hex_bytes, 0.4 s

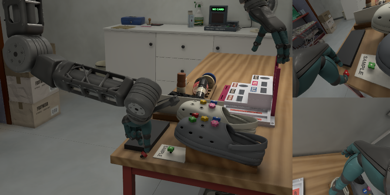R 373 192 999, 4 99 14, 51 10 -86, 96, tips 15 -12 123, 21 106 124, 4 106 125, -13 107 122. L -10 434 869, 14 98 11, 41 4 -91, 16, tips 15 -25 124, 15 -69 126, 6 -43 74, -10 -40 66. Base. Camera 476, 0 32 95, 100 0 0

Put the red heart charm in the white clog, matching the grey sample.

8008008008008008000008008008008008008008008008008008008008057E38968227CE6FBD39800800800800800800800800800800800800800800800
